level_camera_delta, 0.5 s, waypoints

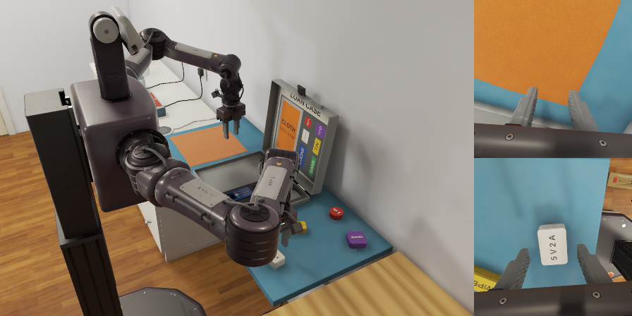R 104 827 796, 0 100 1, -83 1 -55, 62. L -24 806 1390, 0 100 0, 76 0 65, 40. Base. Camera 1700, 0 55 83, 100 0 0

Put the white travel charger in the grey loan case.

R500530501500500500460 L500500500 B500500500
